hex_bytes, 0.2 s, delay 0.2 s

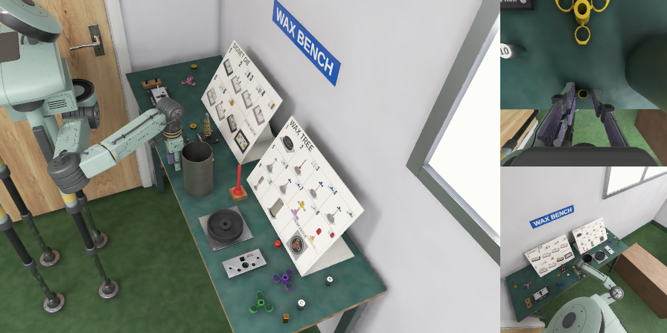R -212 1136 1069, 1 100 0, 40 0 -91, 30. Base. Camera 1163, 4 73 68, 100 -5 0

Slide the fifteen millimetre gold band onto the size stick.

800800818800800800FFF800800800
